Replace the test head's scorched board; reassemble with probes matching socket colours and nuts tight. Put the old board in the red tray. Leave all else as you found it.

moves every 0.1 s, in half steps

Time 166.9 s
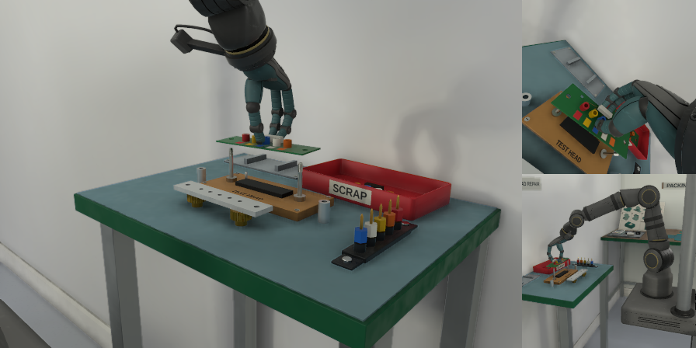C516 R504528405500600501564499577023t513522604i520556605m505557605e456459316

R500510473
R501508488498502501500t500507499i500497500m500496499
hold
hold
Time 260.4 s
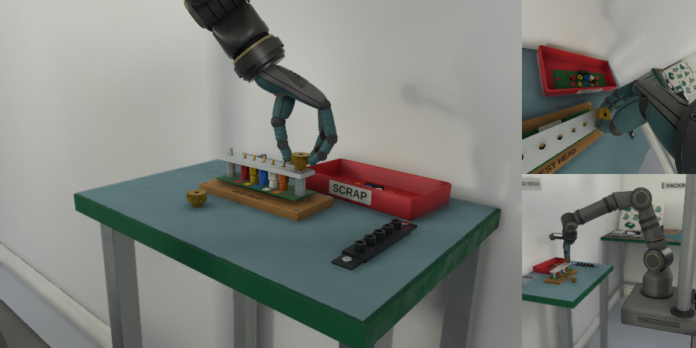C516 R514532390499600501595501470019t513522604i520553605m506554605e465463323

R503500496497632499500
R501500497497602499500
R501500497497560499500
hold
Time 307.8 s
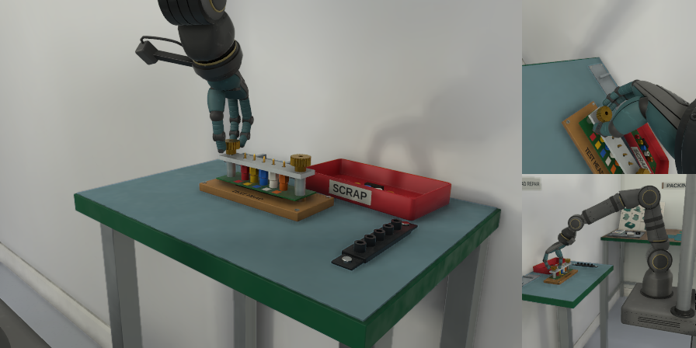C516 R490532411499600499536501593033t512516605i520562606m505562605e453459318

R504498503502392499500
R501498502503374501500
R501498502504362503500
R501498502504356503500
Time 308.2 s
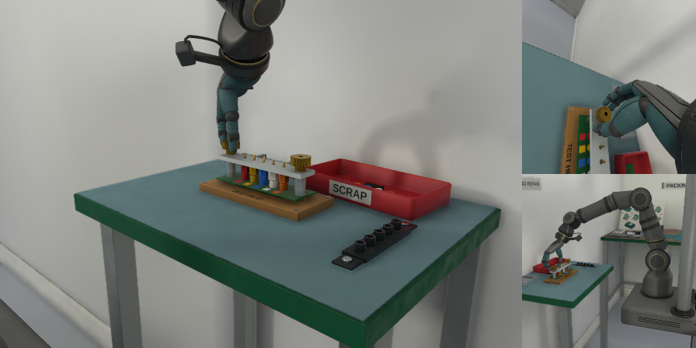C516 R490532411500600499479501598033t512516605i520562606m505562605e461462324

R501498502501362502500
R502500499501376502500
R502500499501414502500
R503500496501454502500
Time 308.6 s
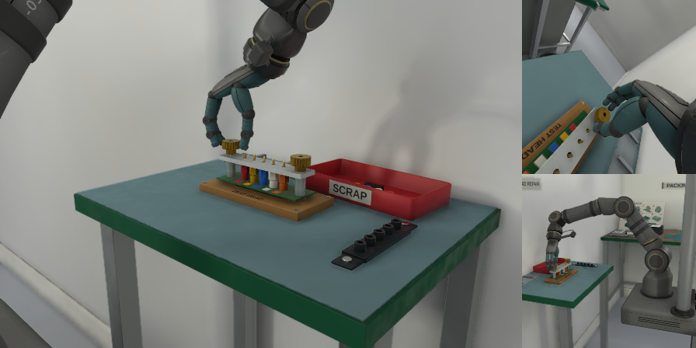C516 R490531412500600500414500551033t512516605i520562606m505562605e473471336

hold
hold
R500500500
hold
Rt500507500i500494500m500495500
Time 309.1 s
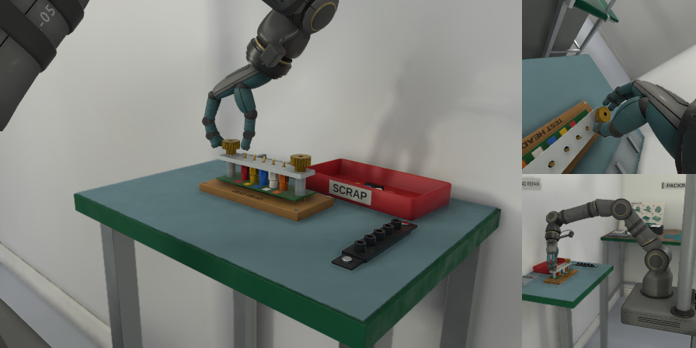C516 R490532411500600500410499544033t512516605i520562606m505562605e474472337

hold
Rt500507500i500494500m500495500
Rt500501499i500494499m500495500
Ri500494499m500495500
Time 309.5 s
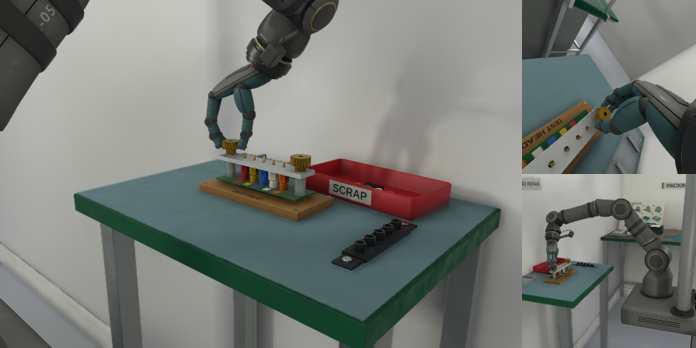C516 R490532411500600500411499545022t512521605i520555606m505556605e474472337

Rt500502500i500499500m501500500
Rt501508498i499498499m500499499
Rt501513497i499496499m500497498
Rt502516496i499493498m500494498
Rt501514496
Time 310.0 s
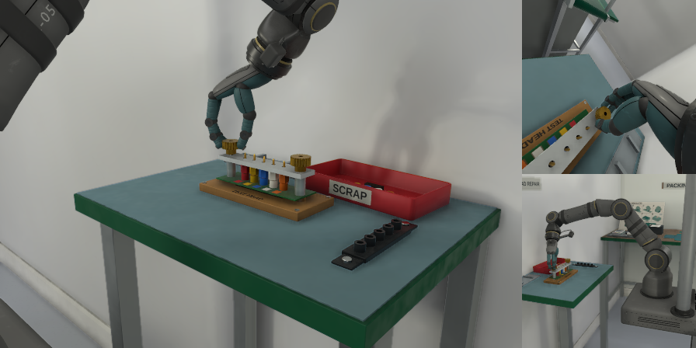C516 R490532411500600500411500545020t513523604i520555605m505555605e474472337

R500498500500516500500i499492498
R500498500500552500500
R500498500499588498500
R500498500499612498500
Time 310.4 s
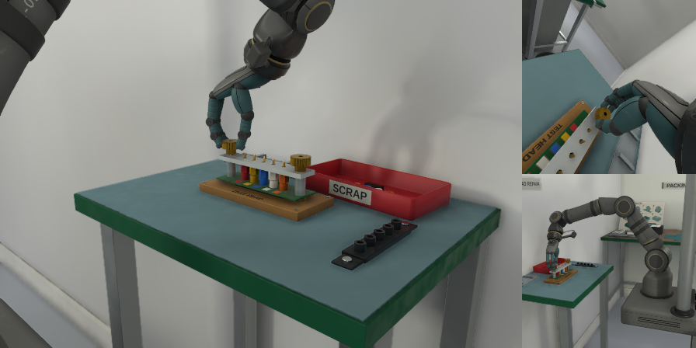C516 R490532411500600500423500564019t512523604i521554605m506555605e471468333

R500498500500622500500
R502500499500626500500
R502500499500624500500
R502500499500614500500t504514496i499494498
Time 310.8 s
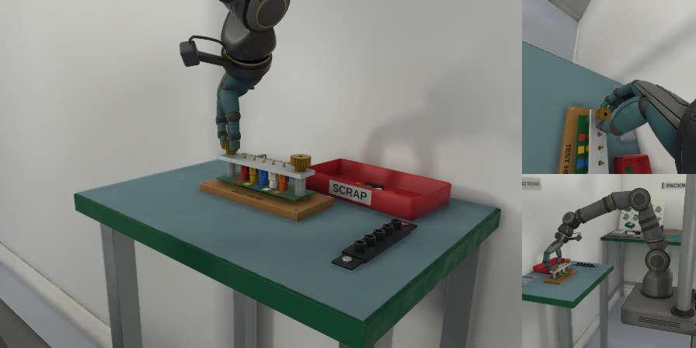C516 R490532411500600499485501599019t511523604i521554605m506555605e459461322

R502500499500606500500
R502500499500598500500
R500500500500594500500
R500500500501594497500
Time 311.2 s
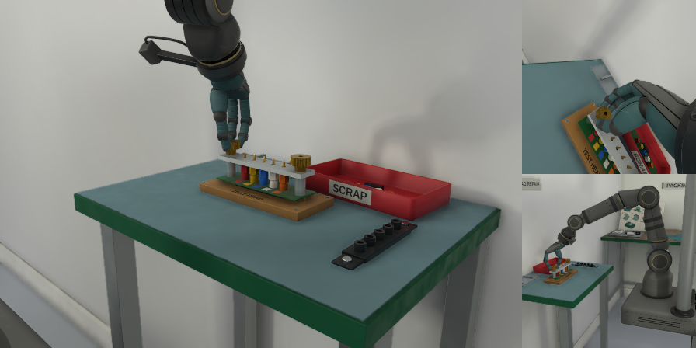C516 R490532411499600499543501590019t512524604i521555605m506556605e452459319

R503500501499602498500
R503498501499612498500
R503498501498620496500
R504498500498626496500
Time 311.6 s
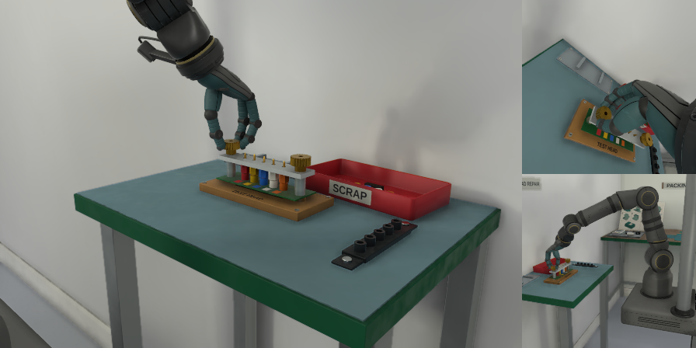C516 R490532411498600500587502549019t512524604i521555605m506556605e451460324

R504498500498628496500
R504498500498630496500t504513497i498492498m499493497
R504498500498630496500
R504500500497630499500
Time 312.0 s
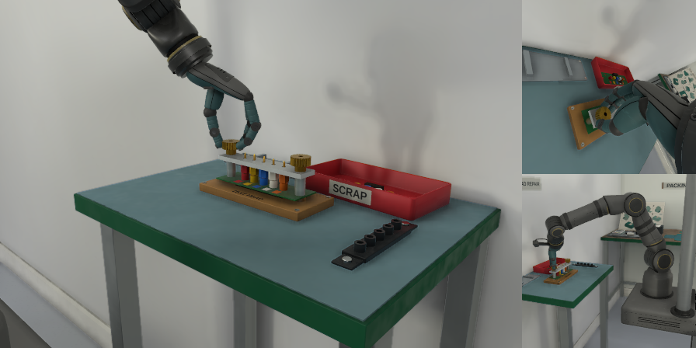C516 R490532411499600501597501477019t512523604i520554605m505554605e450466339

R502500499497626499500t505515496i498494498m500495498
R502500499498618501500
R502500499497584499500
R502498499498546501500
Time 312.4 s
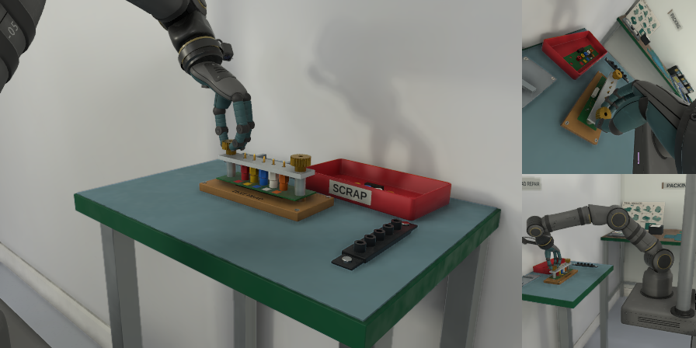C516 R490532411500600501562501421019t513523605i520554605m505555605e453479354

hold
Rt503513496
hold
hold
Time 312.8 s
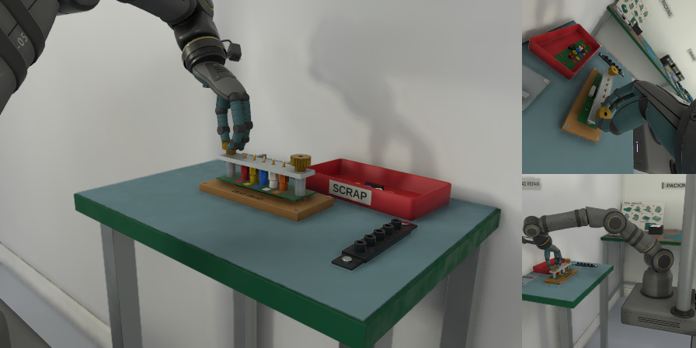C516 R490532411500600500556500417019t514524604i520555605m505555605e454481356

R502498499500494500500t501507498i500496499m500497499
R502498499500484500500t500501500i500499500m500499500
R502498499500452500500t500499500i500501500m500501500
R502498499500418500500t500499500i500502500m500502500
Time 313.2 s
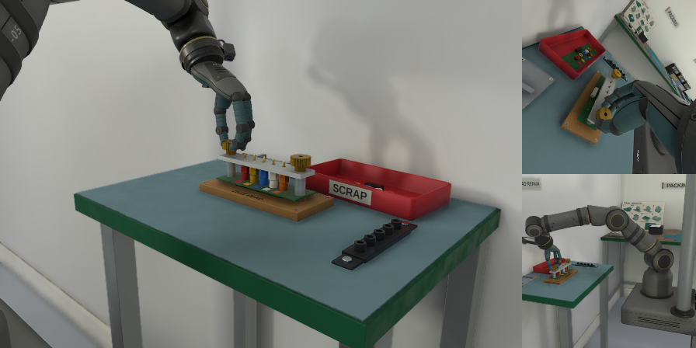C516 R490532412500600500568500427022t513522605i520556605m505556605e453479354

R502498499500386500500t500498500i500502500m500502500
R499498498500368500500t500498500i500503500m500503500
R499498498500360500500t500495500i500505500m500505500
R499500498500358500500
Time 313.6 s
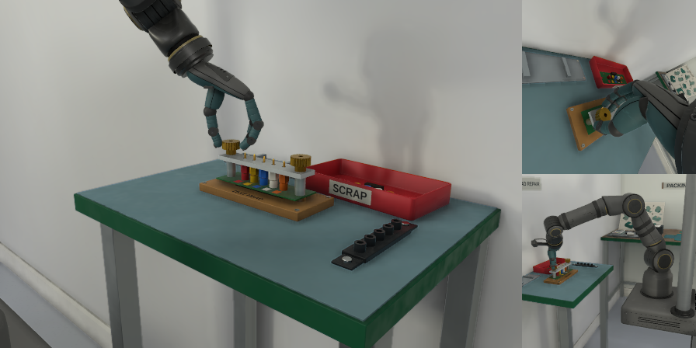C516 R490532412499600500600500493030t513518605i520560605m505561605e450466338

R499500498500358500500t499497500m501502500
R499500498500360500500m501501500
R499500498501372502500
R502500499503388501500
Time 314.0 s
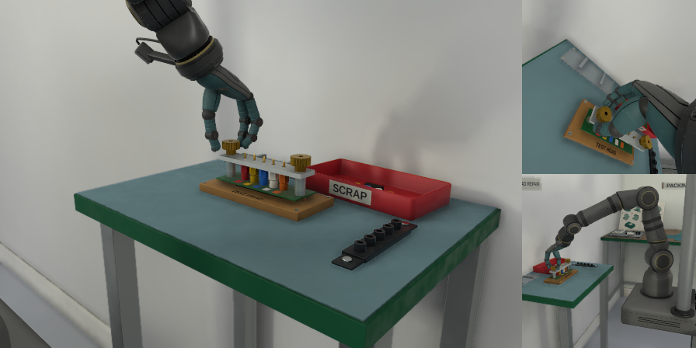C516 R489532411499600499575501566033t513516605i520562605m506562605e451459322

R502498499503400501500
R504498500503406501500
R504498500502406499500
R505498502500404500500
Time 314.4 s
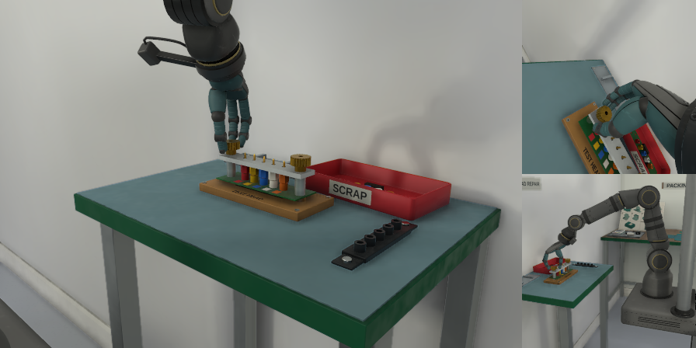C516 R490532411500600499529501596033t513516605i520562605m506562605e453459318

R502498504500392500500
R502498504503376501500
R500498504504362503500
R501498502504358503500
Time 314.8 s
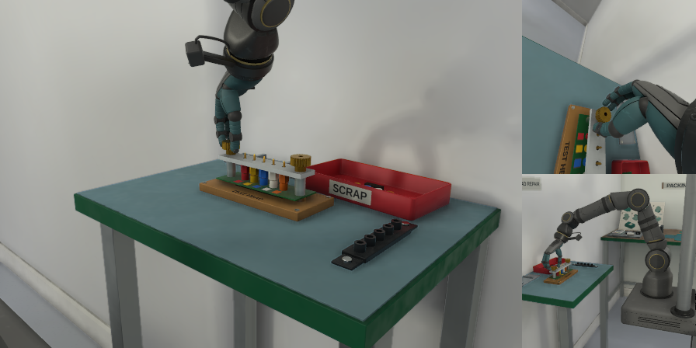C516 R490532411501600499459501591033t513516605i520562605m506562605e461462324

R500498500502362504500
R502498499501376502500
R504500498501412502500
hold
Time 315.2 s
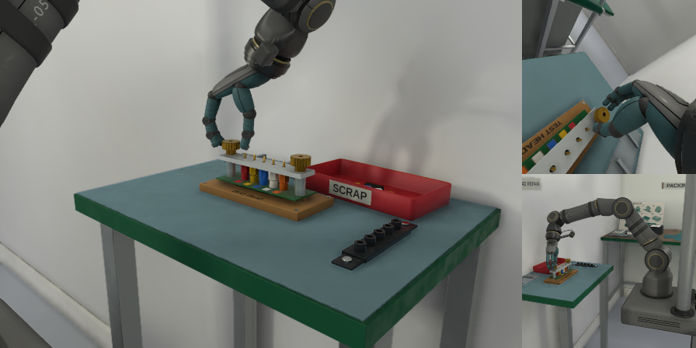C516 R490532412500600500412500547033t513516605i520562605m506562605e473471336

hold
hold
hold
Rt500504500i500497500m500498500
Rt500506500i500495500m500495500
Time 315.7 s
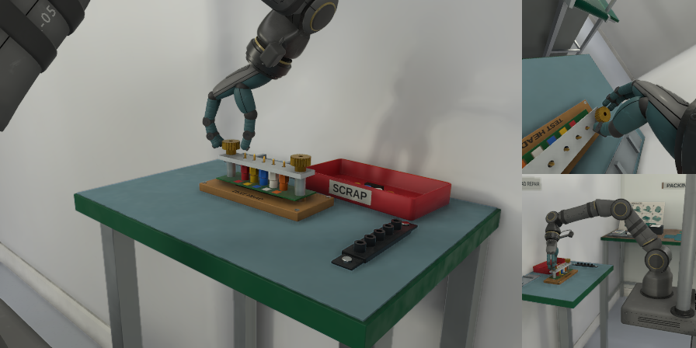C516 R490532411500600500410500544030t513518605i520560605m506561605e474472337

Rt500506500i500495500
Rt500506500i500494500m500495500
Rt500505500i500494500m500495500
Rt500500499i500499500
Rt500504499i500497499m500499500
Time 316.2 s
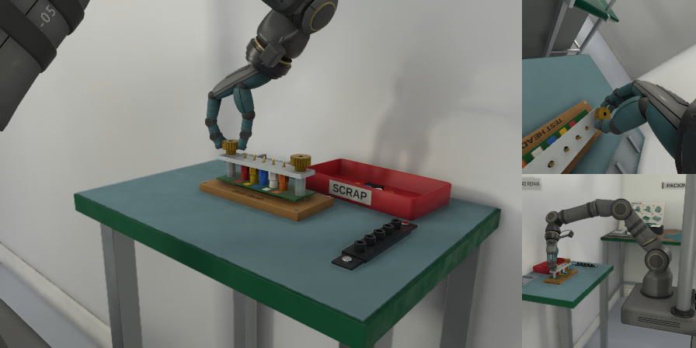C516 R490532411500600500410500544022t513521605i520555606m506555605e474472337

Rt501510498i499495499m500498499
Rt501512497i499494498m500497498
Rm500496498
R500498500500504500500t501512497i499493498m500495498
R500498500500534500500
R500498500500570500500
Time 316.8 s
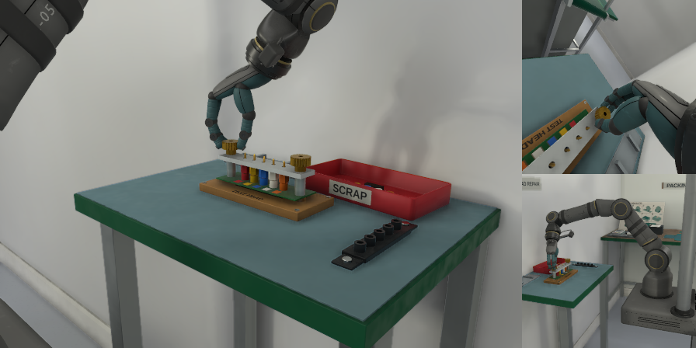C516 R490532411500600500413500549019t513523605i520555605m506555605e474471336

R499498498500602500500
R499500498500618500500t501513497
R500500500500626500500m499496499
R502500499500626500500t503515496i499493498m499495498
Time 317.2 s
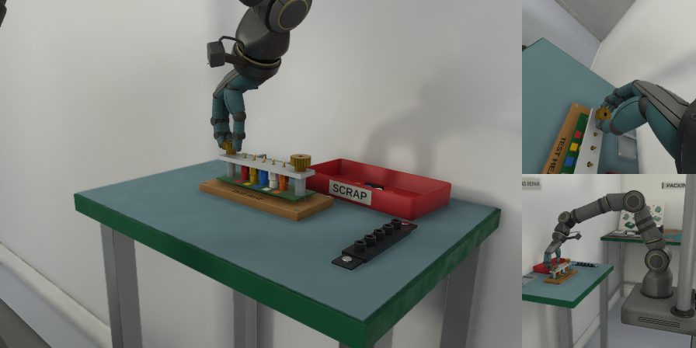C516 R490532411500600499458501591019t511523605i520554605m506555605e463463326

R502500499500620500500t504516495
R502500499499610498500
R500500500499602498500t504515496m500494498
R500500500501596497500t504514496i498491497
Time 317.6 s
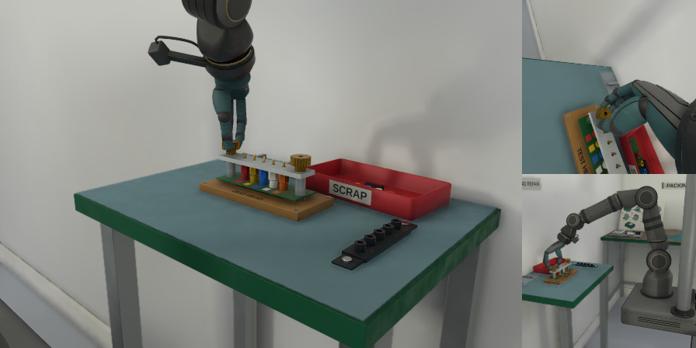C516 R490532411499600498524502597018t512524604i521555606m505555605e454459319

R501500502502592499500
R501500502502596499500
R501500502499608498500
R503498501499620498500
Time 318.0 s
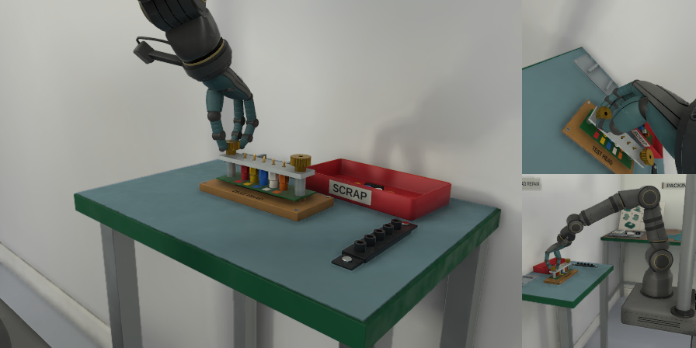C516 R490532411498600500572502570018t512524604i521555605m505555605e451459320

R503498501498628496500
R503498501500630496500
R503500501498630496500
R503498501498630496500
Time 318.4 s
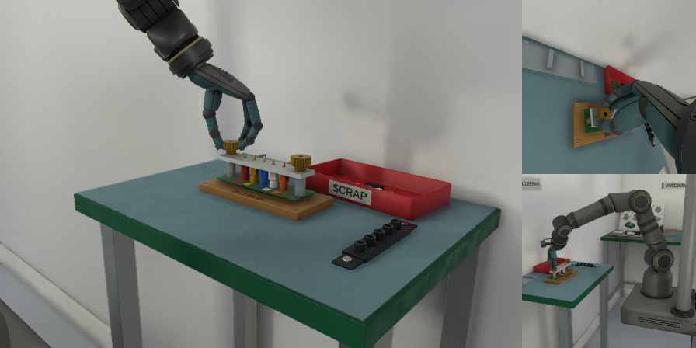C516 R490532411499600501600501503018t512524604i521554605m505555605e450463333

R503500501497630499500
R503500501497628499500
R502500499497622499500
R502500499497598499500
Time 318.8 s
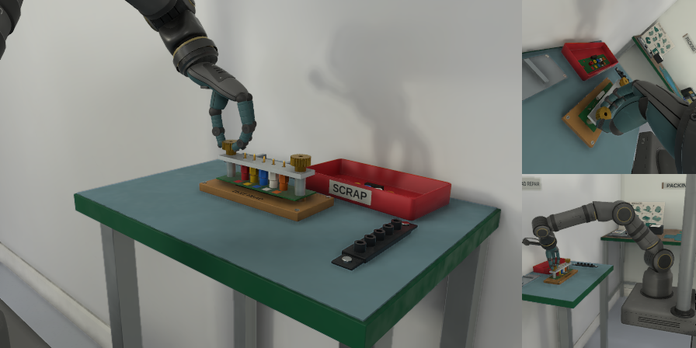C516 R490532411500600501576501435018t511524604i521554605m505555605e452475350

R502498499497560499500t505515496i498492498
R502498499498528501500
hold
hold
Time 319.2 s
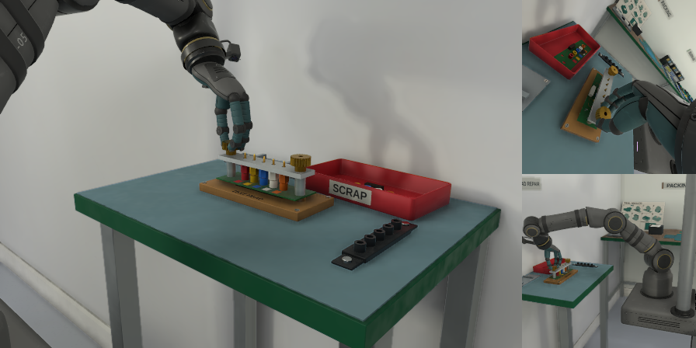C516 R490532411500600500556500417019t512524604i520555606m505555605e454481356

hold
R502498499498494501500t503511497i499493498m500495498
R501496497498482501500t501504499i500498499m500498499
R501496497500450500500t500499500i500501500m500501500
